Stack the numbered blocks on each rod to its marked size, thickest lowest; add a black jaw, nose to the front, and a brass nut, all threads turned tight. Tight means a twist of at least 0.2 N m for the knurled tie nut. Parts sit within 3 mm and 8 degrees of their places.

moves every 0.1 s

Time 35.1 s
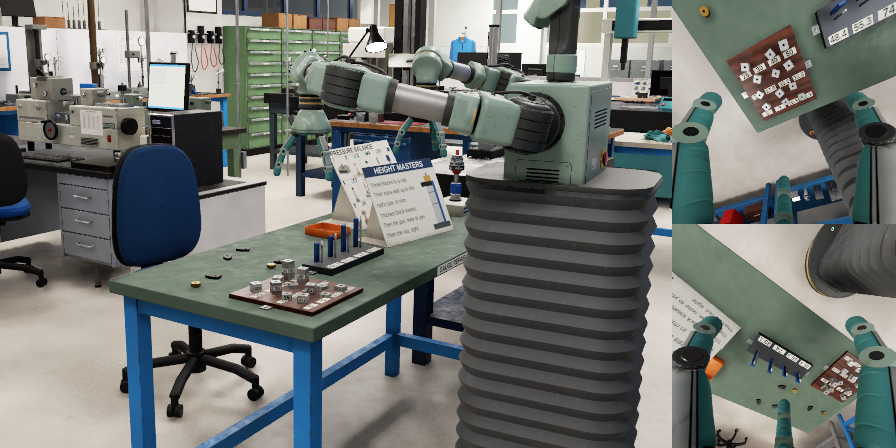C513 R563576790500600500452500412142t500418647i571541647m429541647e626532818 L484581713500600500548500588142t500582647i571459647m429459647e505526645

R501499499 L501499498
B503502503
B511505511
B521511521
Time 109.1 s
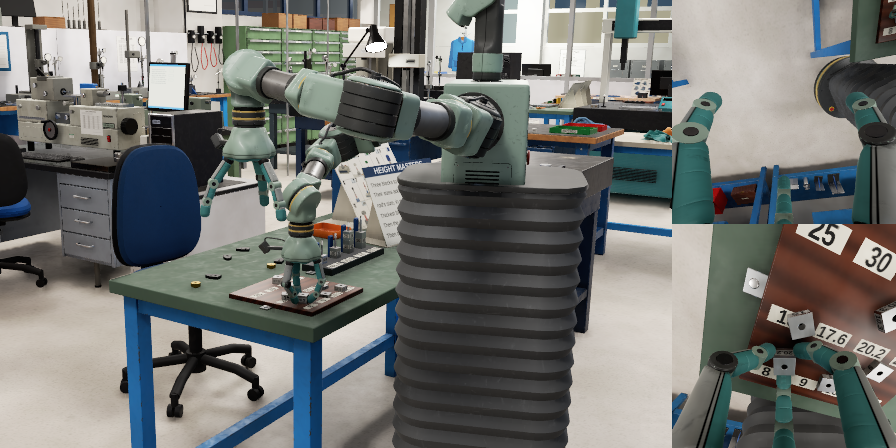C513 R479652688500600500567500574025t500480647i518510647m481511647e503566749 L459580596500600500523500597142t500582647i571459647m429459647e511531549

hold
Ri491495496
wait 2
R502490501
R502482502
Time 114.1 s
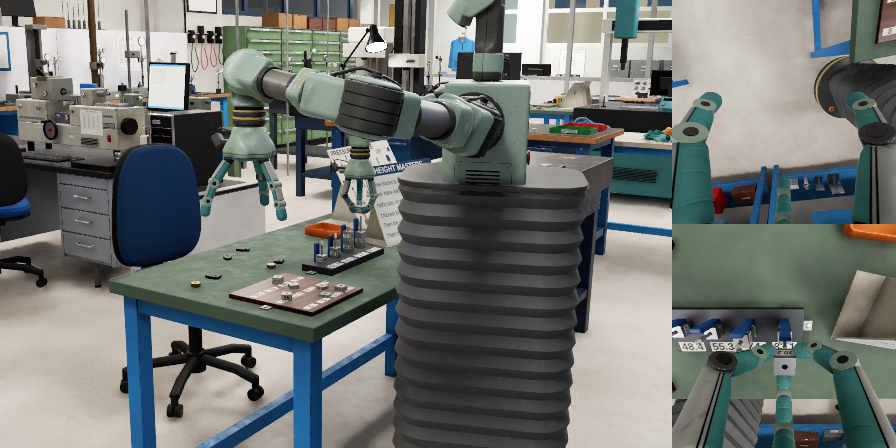C513 R518623815500600500589500545025t500481646i518510647m482510647e586544819 L459580596500600500523500597142t500582647i571459647m429459647e511531549

R502506498
R502506499
R501505499
R501504500
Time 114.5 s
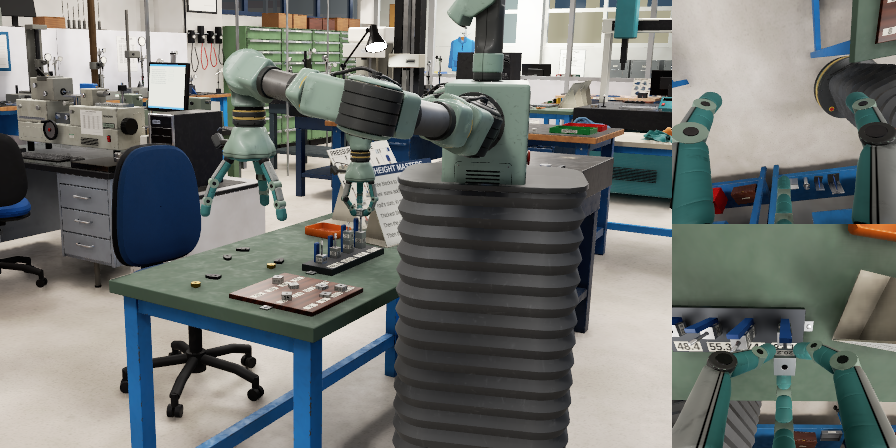C513 R519626815500600500589500546025t500481646i518510647m482511647e586544819 L459580596500600500523500597142t500582647i571459647m429459647e511531549

hold
hold
R501499499
hold
hold
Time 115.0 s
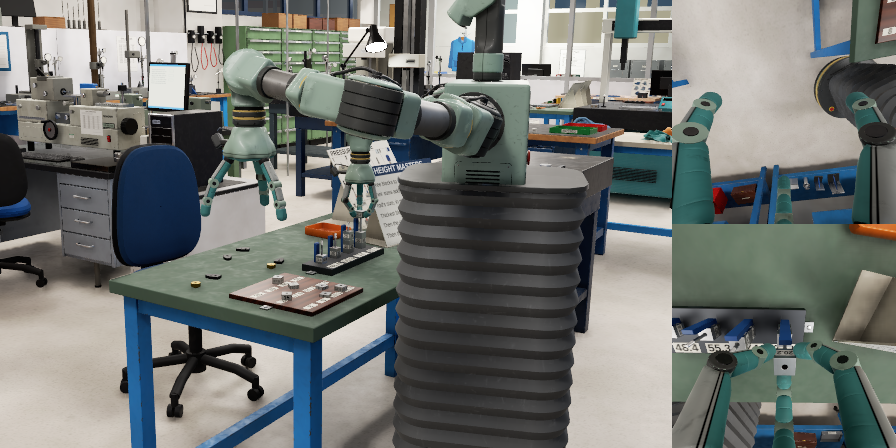C513 R519627815500600500589500546025t500481646i518510647m482511647e585544819 L459580596500600500523500597142t500582647i571459647m429459647e511531549

R501504499
R501511499
R501518499
R501522499
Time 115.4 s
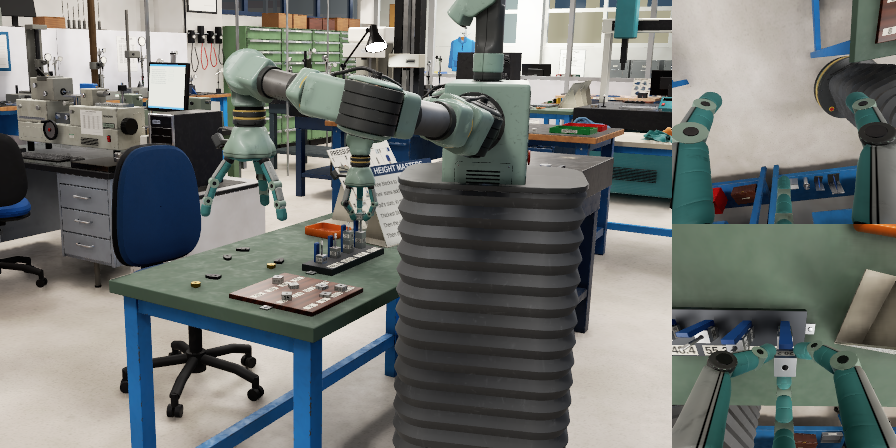C513 R519630815500600500589500546025t500481646i519511647m482510647e585545819 L459580596500600500523500597142t500582647i571459647m429459647e511531549

R501523499t500506498i490494495m510495496
R501519500
R501513500
R501509499t500504499i492495497m508497497
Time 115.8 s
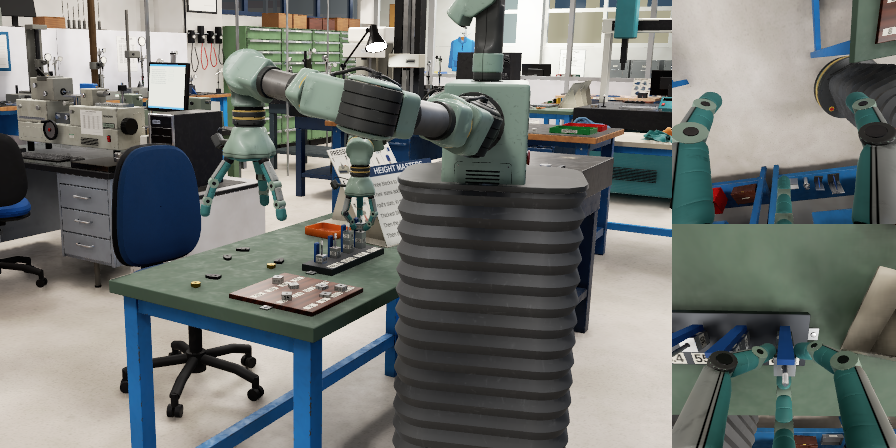C513 R519637815500600500589500546025t500481646i518511646m482510647e582547819 L459580596500600500523500597142t500582647i571459647m429459647e511531549

Rt500502499i497499499m503499499
Rt500499500i501500500m499500500
Rt500498500i502501500m498501500
Rt500497500i503501500m497502500
